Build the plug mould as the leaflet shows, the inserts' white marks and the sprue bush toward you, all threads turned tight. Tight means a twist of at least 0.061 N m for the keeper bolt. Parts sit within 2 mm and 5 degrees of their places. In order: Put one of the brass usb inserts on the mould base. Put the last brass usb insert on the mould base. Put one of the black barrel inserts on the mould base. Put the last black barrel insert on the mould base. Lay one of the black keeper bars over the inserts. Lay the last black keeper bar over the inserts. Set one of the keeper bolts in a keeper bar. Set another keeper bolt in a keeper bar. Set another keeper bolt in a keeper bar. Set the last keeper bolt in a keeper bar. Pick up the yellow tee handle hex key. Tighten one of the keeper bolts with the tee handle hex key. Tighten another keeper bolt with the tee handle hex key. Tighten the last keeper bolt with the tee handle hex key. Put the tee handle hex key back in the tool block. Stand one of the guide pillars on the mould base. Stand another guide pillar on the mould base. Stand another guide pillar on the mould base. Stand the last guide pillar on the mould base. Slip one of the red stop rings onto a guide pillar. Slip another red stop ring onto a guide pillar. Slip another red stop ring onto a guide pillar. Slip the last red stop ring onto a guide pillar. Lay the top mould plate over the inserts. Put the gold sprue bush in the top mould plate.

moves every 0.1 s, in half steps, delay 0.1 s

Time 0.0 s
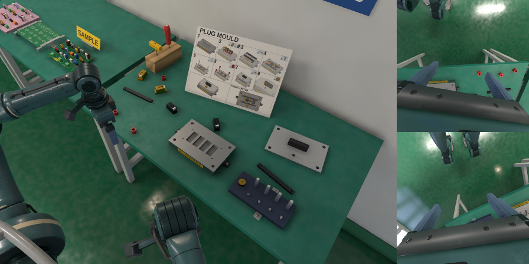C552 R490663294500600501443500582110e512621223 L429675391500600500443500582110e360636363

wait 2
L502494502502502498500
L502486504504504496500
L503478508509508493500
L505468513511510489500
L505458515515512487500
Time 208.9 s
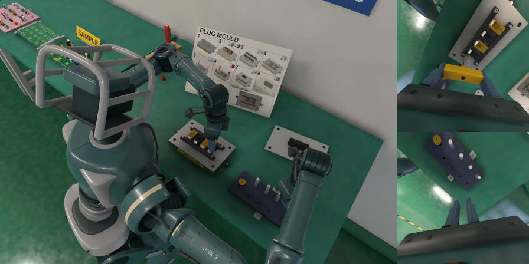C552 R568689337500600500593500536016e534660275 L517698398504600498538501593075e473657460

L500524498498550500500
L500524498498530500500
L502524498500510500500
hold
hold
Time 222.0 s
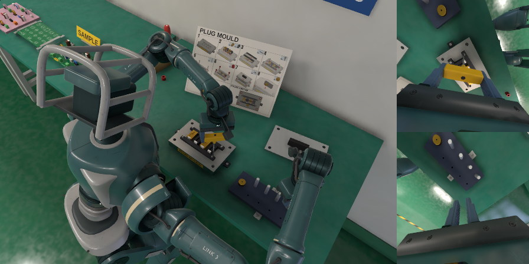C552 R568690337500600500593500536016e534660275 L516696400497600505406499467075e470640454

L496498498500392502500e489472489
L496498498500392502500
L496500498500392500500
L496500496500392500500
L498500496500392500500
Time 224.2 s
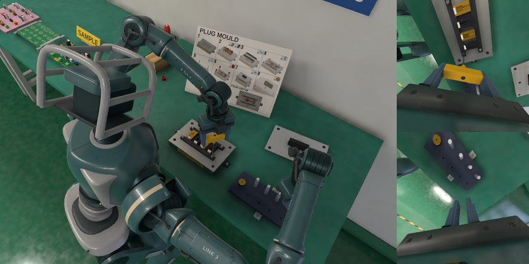C552 R568690337500600500593500536016e534660275 L517696397501600494593501538075e456614437

L498512500
L498510500
hold
L500510500
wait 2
L498516500
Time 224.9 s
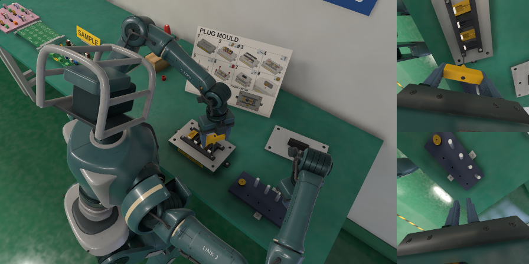C552 R568690337500600500593500536016e534660275 L517696397501600494593501538075e456615437

L498520500
L500524500
L500528500498504502500
L498528500498522502500
L496528500498542500500
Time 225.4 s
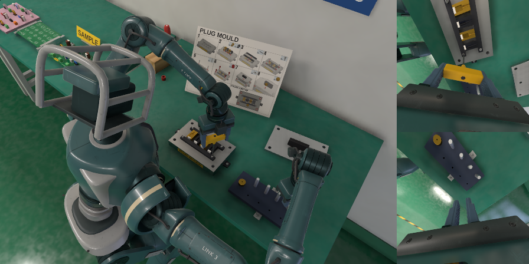C552 R568689337500600500593500536016e534660275 L516696397501600494595501532075e457615438

L496528500500552500500
L496528500500554502500
L498528502498554502500
L496528502498554502500
L496528502498554500500
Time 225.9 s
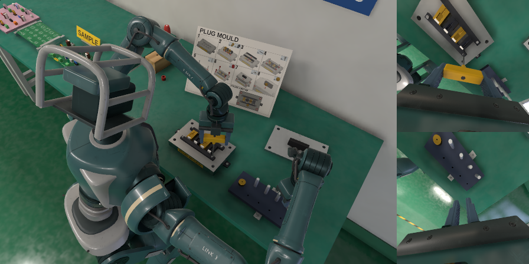C552 R568689337500600500593500536016e534660275 L516697397498600494599501483075e460620443

L498526502498554500500
L498526502498554502500
L498526500500554502500
L498526500500552500500
L498526502498554500500
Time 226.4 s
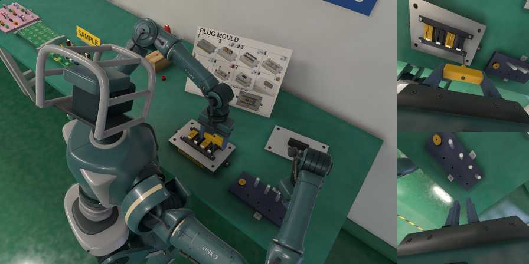C552 R568689337500600500593500536016e534660275 L515697397495600496578501438075e463624447

L498526502498554502500
L500526502498554502500
L500526502498554502500
L500524502498554502500
L500524502498554500500
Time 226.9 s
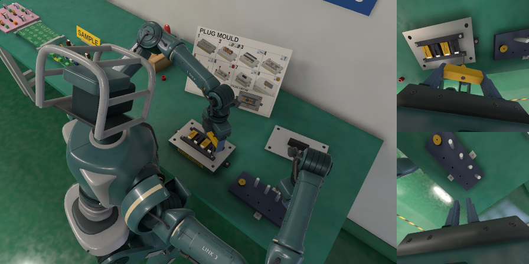C552 R568689337500600500593500536016e534660275 L515697398493600498538501408075e465629449

L500524502498552500500
L500524502498552500500
L502524502498554502500
L502524502498554502500e509518507
L502524502498554500500
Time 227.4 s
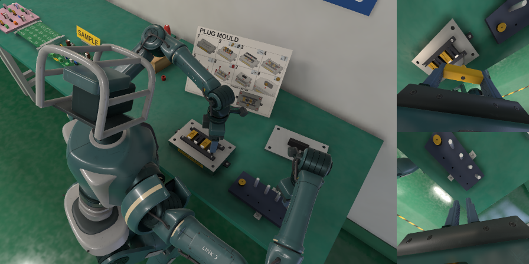C552 R568689337500600500593500536016e534660275 L515697399492600501490500401075e467632451

L502524502498554500500
L502524502498554500500
L502524502498552500500
L502524500498554500500
L504524500500554502500
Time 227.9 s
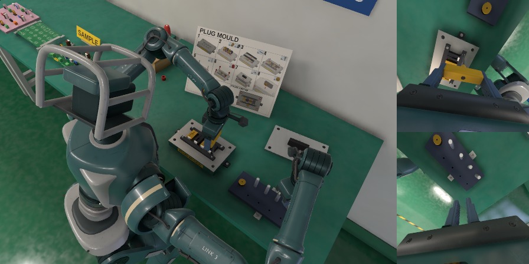C552 R568689337500600500593500536016e534660275 L515697399494600504443500418075e468636453

L504524500500554502500
L504524500498554500500
L502522502498552500500
L504522500498554500500
L504522500498554500500
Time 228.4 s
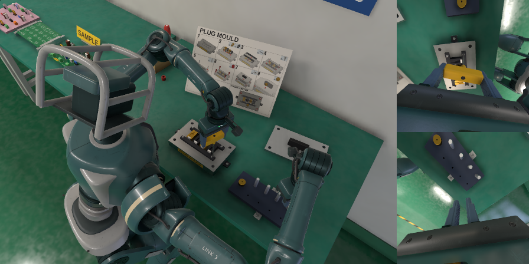C552 R568689337500600500593500536016e534660275 L515697400496600506411499455075e470639454

L504522500500554500500
L504522500500552500500e504514504
L504522500500552500500e503514506
L504522498500554500500e505518509
L504522498498554500500e505520509
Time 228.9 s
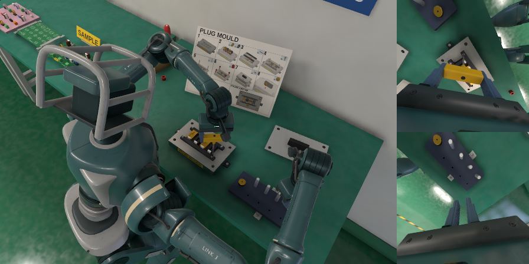C552 R568689337500600500593500536016e534660275 L516697400499600507400499503075e471642455

L504522498498554500500
L504522498498554500500
L504522498500554500500
L504520498500554500500
L504520498498552498500
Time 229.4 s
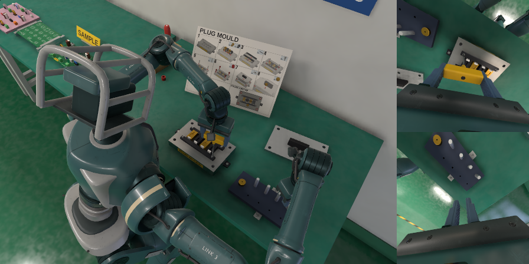C552 R568689337500600500593500536016e534660275 L516697400502600506414499551075e471645456

L504520498498552498500
L504520496498554500500
L504520496500554500500
L504520496498552498500
L504520496498552498500
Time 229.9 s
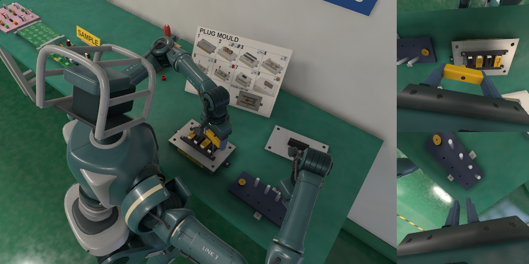C552 R568689337500600500593500536016e534660275 L517697399504600504449499586075e472648458

L504520496498552498500
L504520496498554498500
L502520496498554498500
L502520496498554498500e501516508
L502520496498552498500e501514506
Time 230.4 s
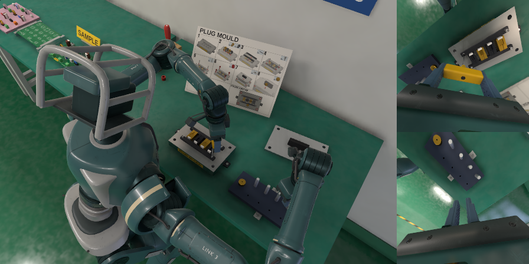C552 R568689337500600500593500536016e534660275 L517698399505600501496500600075e472651459

L502520496498552498500
L502518496498550500500
L502518496498532500500
hold
hold
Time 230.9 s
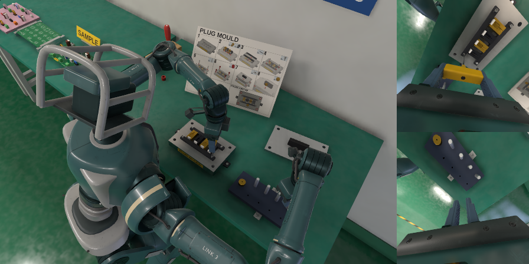C552 R568689337500600500593500536016e534660275 L517698398504600498529500596075e473653460

L502506498
L502494500498494500500
L502492500498456500500
L500494504500414500500
L500498504500396500500
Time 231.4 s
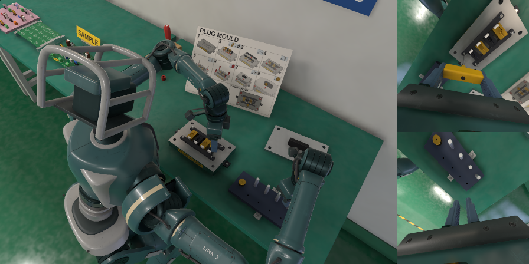C552 R568689337500600500593500536016e534660275 L517697398505600500496500600075e472651459

L500500504500392502500
L497500506500392502500e495470487
L497500506500394500500
L498500504500392500500
L496500502498392502500
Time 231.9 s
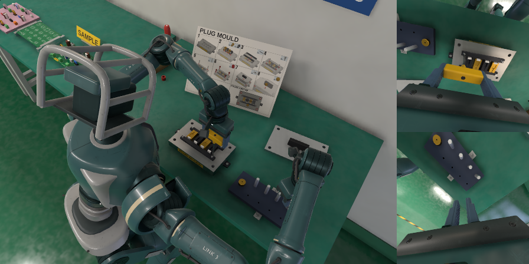C552 R568689337500600500593500536016e534660275 L517696400502600506412499547075e471644456

L496500502500394502500
L496500502500394500500e493472487
L494500499500392500500
L494500499500390500500
L496500498500392502500
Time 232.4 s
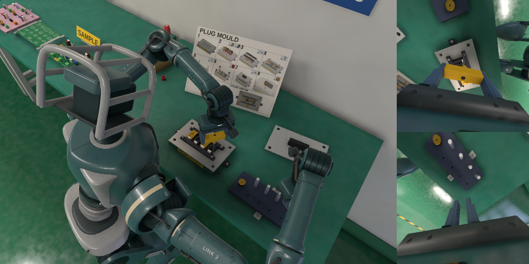C552 R568690337500600500593500536016e534660275 L515696400496600505415499448075e469637453

L496498498500394502500
L496500498502392500500e487472487
L498500496502390500500
L499500494500394500500
L500500496500392500500
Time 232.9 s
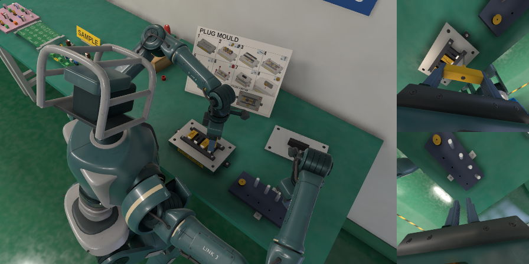C552 R568690337500600500593500536016e534660275 L515696398493600500501500400075e466630450

L500500496500392500500e481468484
L500500496500392502500
L502498496500390502500
L502500496500394500500
L504500496502392500500
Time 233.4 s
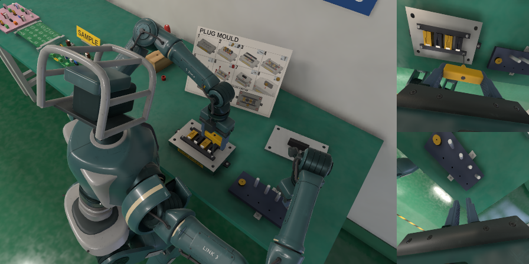C552 R568690337500600500593500536016e534660275 L515696397495600494587501450075e461622445

L504500498502392500500
L504500500500394500500
L504500500500398500500e478466456
L504500500500438502500
hold
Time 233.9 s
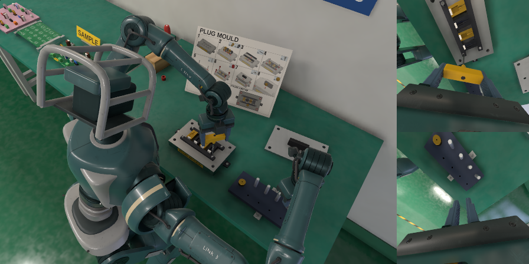C552 R568689337500600500593500536016e534660275 L516696397501600493593502537075e456614436

L500500502500498500500
hold
hold
hold
L500502498
L500506498
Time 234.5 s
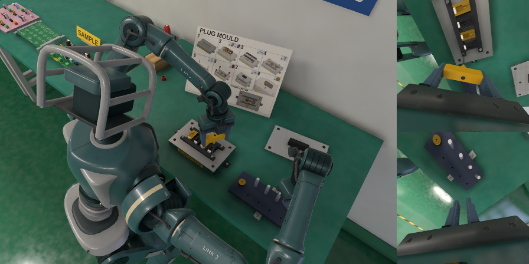C552 R568690337500600500593500536016e534660275 L516696397501600493593501537075e456614436

L500510500
L500510500
hold
hold
L500510500
L498516500
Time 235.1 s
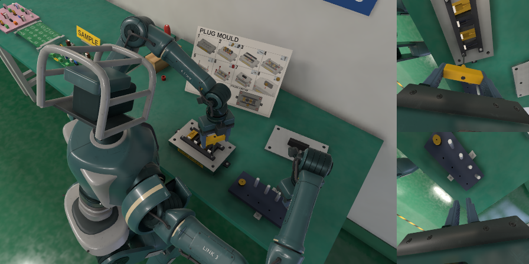C552 R568690337500600500593500536016e534660275 L517697397501600494593501537075e456614436

L498522502
L498528502500504500500
L498530500500522502500
L498530500500542502500
L496530500500552502500
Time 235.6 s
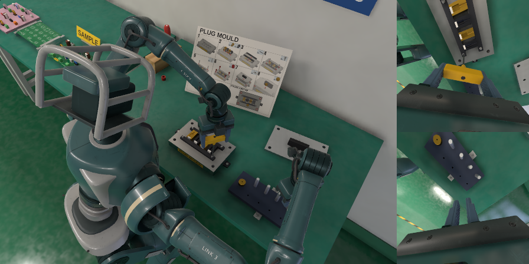C552 R568690337500600500593500536016e534660275 L516697397500600493597501523075e457615438

L502500500500500500500
hold
L502502500
hold
hold
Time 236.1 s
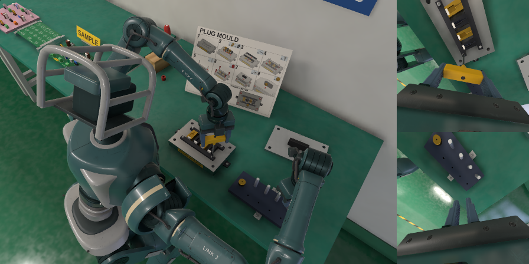C552 R568690337500600500593500536016e534660275 L517697397500600493597501523075e457616438

hold
R500502500 L502508500
L502514500
L502520500
L502526500
L502526502504500500500
L502528502510500501500
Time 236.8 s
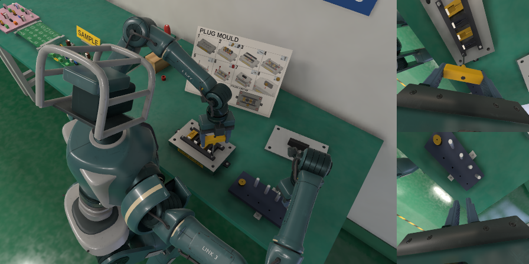C552 R568689337500600500593500536016e534660275 L517697397500600494597501523075e458616437

L499528506512500501500
L499528508514502501500
hold
hold
L499526508502500500500
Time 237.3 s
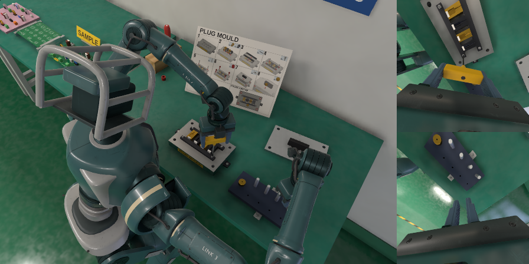C552 R568690337500600500593500536016e534660275 L517697396499600500597501523076e458615433

L499526506500500500500
hold
hold
hold
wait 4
L500526504502516502500
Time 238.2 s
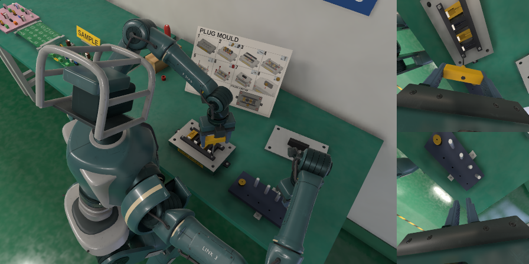C552 R568690337500600500593500536016e534660275 L517697397499600499597501523075e458615434

L500526504502530502500
L498526504502536500500
L502500502500492500500
hold
L502502500
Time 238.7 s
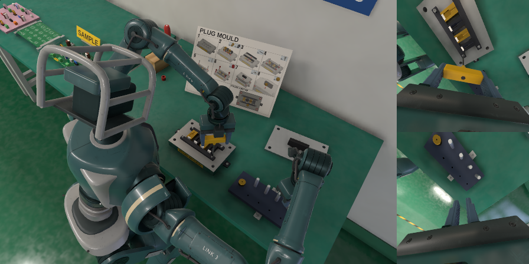C552 R568690337500600500593500536016e534660275 L517697397498600498599502517075e458616435

hold
hold
L497484506500498500500
L487468513500494500500
L463468533502480498500
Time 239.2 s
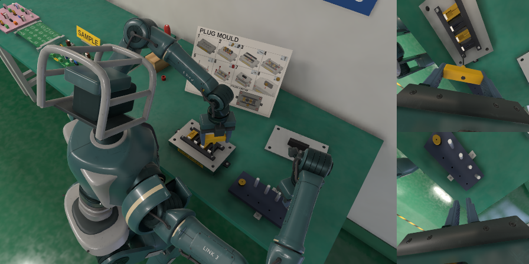C552 R568690337500600500593500536016e534660275 L515694398498600499598502519075e456614436

L441478549500466498500
L430480560498454500500
L430480562500450500500
L430482560500450500500
L434486556500454500500
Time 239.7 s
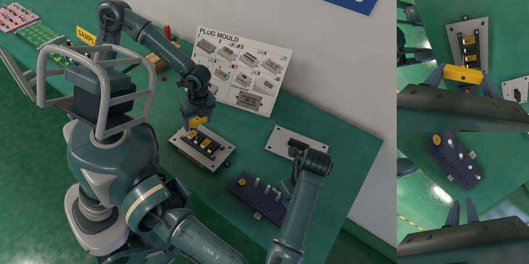C552 R568690337500600500593500536016e534660275 L497688413501600498582500557075e434605444

L447506545500468500500
L463526533502482500500
L480532518502492502500
L493528505
L500516500500500500500
